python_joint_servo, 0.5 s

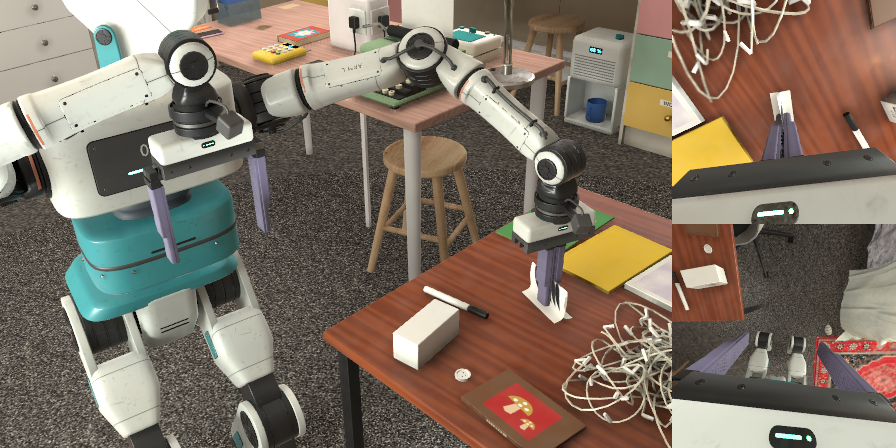R joints 117 11 -82 90 -63 102 -96, 373 9 1005, 0 0 -100, 0 -100 0, 128. L joints -62 130 24 61 130 -65 -20, 513 529 758, 0 0 -100, -19 -98 0, 2. Torso joints 227. Camera 1219 -261 1524, -76 41 -51, 51 86 -7
right.servo_j([2.045, 0.189, -1.440, 1.570, -1.096, 1.772, -1.680])
right.gripper.move(0.128)
left.servo_j([-1.076, 2.270, 0.425, 1.072, 2.266, -1.126, -0.341])
left.gripper.move(0.002)
torso.move(0.227)

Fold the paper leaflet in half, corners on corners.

left.servo_j([-1.069, 2.268, 0.433, 1.033, 2.272, -1.163, -0.369])
left.gripper.move(0.003)
